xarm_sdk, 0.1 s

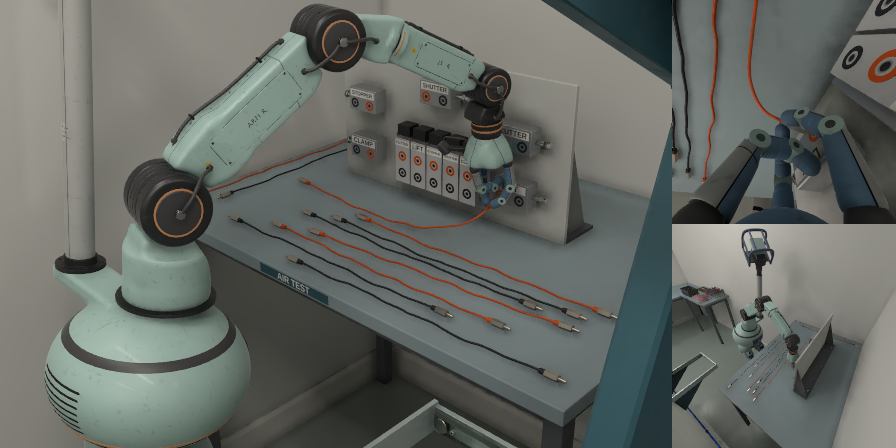R 600 -157 83, 10 -2 -100, 99 -10 10, 14, tips 0 28 100, 9 0 143, -8 2 143. Base. Camera -644 -1115 778, 59 68 -43, 74 -67 -4
arm.set_servo_cartesian([600.5, -156.9, 82.7, 174.3, 0.4, 84.1])
arm.set_gripper_position(86)
arm.move_thumb(0.0, 28.0, 100.0)
arm.move_index(9.1, -0.5, 142.7)
arm.move_middle(-8.1, 2.3, 142.7)
base.move(0.0, 0.0, 0.0)

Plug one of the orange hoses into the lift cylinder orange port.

arm.set_servo_cartesian([603.5, -155.3, 86.2, 171.4, 0.0, 84.0])
arm.set_gripper_position(2)
arm.move_thumb(0.0, 27.5, 99.5)
arm.move_index(-4.9, 0.3, 135.7)
arm.move_middle(4.5, 0.8, 136.4)
base.move(-0.1, -0.2, 0.0)
